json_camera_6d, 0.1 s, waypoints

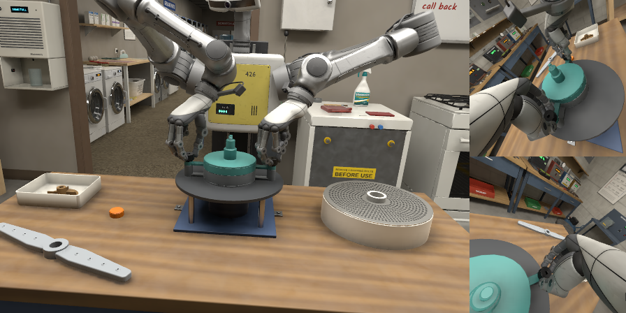R -116 -8 880, -3 95 31, -79 17 -59, 18, tips 16 32 134, 26 67 135, 6 66 135, -11 45 63. L 94 4 871, -2 95 32, 80 -17 58, 18, tips 16 -33 134, 26 -67 136, 6 -67 135, -11 -44 64. Base. Camera 1245, 4 -95 -31
{"right": {"position": [-0.116, -0.008, 0.880], "rotation": [0.609, 0.266, -0.747, -0.793, 0.169, -0.585], "gripper": 0.018, "thumb": [0.016, 0.032, 0.134], "index": [0.026, 0.067, 0.135], "middle": [0.006, 0.066, 0.135], "ring": [-0.011, 0.045, 0.063]}, "left": {"position": [0.094, 0.004, 0.871], "rotation": [-0.604, -0.266, 0.752, 0.797, -0.172, 0.579], "gripper": 0.018, "thumb": [0.016, -0.033, 0.134], "index": [0.026, -0.067, 0.136], "middle": [0.006, -0.067, 0.135], "ring": [-0.011, -0.044, 0.064]}, "base": [0.000, 0.000, 0.000]}

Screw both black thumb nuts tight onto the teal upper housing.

{"right": {"position": [-0.116, -0.008, 0.881], "rotation": [0.325, 0.313, -0.892, -0.945, 0.068, -0.321], "gripper": 0.004, "thumb": [0.017, 0.052, 0.128], "index": [0.024, 0.057, 0.132], "middle": [0.006, 0.056, 0.131], "ring": [-0.011, 0.045, 0.061]}, "left": {"position": [0.095, 0.004, 0.869], "rotation": [-0.328, -0.304, 0.895, 0.944, -0.073, 0.321], "gripper": 0.004, "thumb": [0.017, -0.053, 0.127], "index": [0.024, -0.055, 0.131], "middle": [0.006, -0.057, 0.131], "ring": [-0.011, -0.045, 0.061]}, "base": [0.000, 0.000, 0.000]}
